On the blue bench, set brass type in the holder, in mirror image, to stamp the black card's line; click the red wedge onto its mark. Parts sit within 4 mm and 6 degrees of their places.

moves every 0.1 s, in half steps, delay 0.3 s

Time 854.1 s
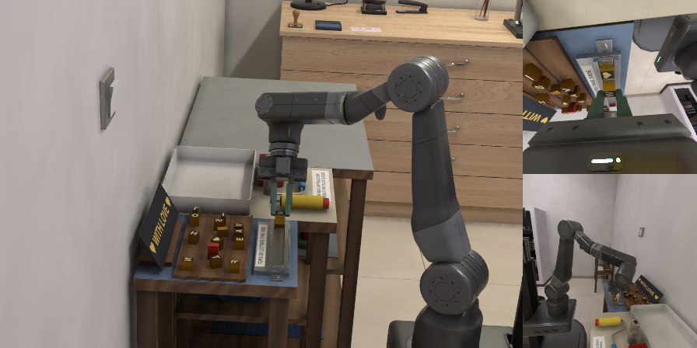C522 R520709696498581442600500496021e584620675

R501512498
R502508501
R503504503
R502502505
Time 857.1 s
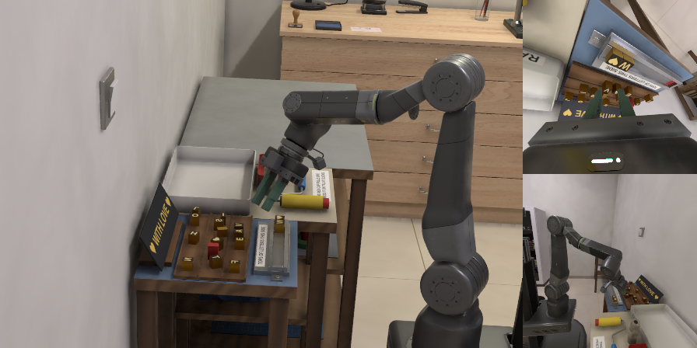C522 R506704701448582476542499409028e603615663

R475498510500568500500
R478498509499564502500
R478500509500564500500
R478500507500564500500
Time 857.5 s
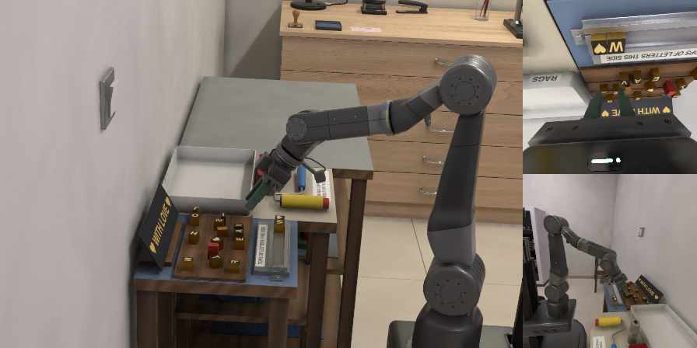C522 R500704703444583507487500401028e606615659

R476500508499566502500
R475500510499574502500
R474500512500582500500
R474502512500584500500
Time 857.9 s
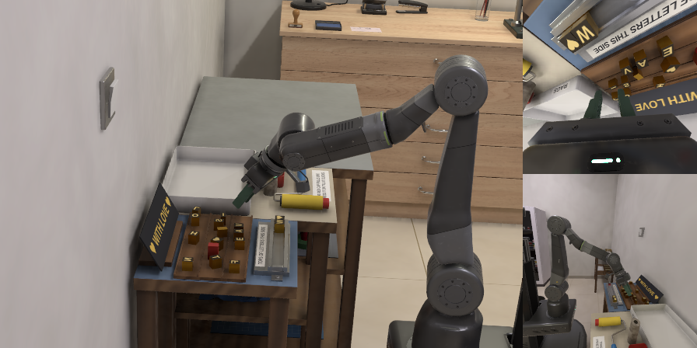C522 R495704705454583532443500418028e600616659

R474506512500582500500
R479510509500570500500
R485512505502554501500
R493510502501534503500
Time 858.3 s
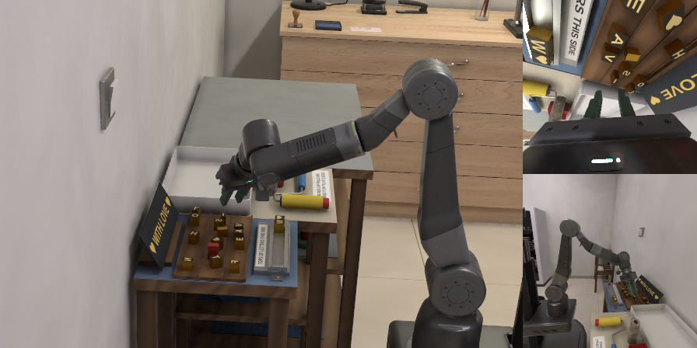C522 R489705708480583552406500465028e582619659

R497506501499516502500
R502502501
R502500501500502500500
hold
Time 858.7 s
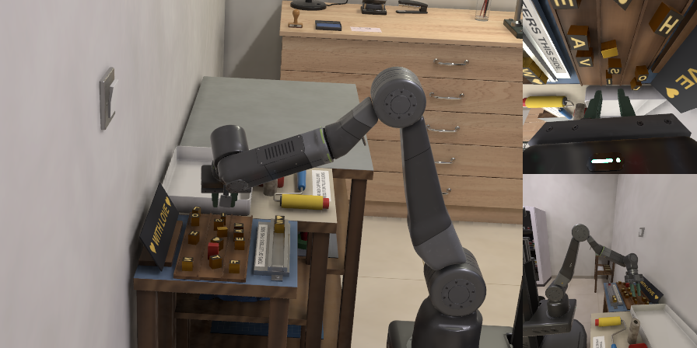C522 R487707708495583556400500492028e572623659

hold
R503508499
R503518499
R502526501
